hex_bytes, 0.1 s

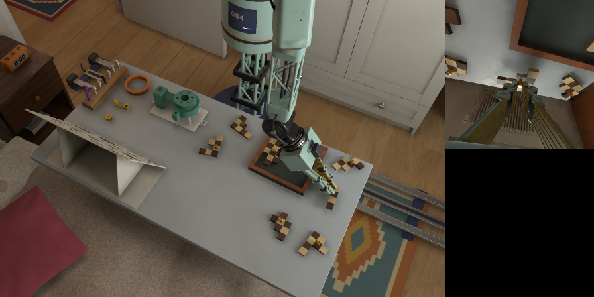R 348 1287 717, 57 79 -24, 39 1 92, 11. Camera 1350, -1 83 56, 100 1 0

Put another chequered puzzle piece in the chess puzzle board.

7D180A78085B80186AFFB
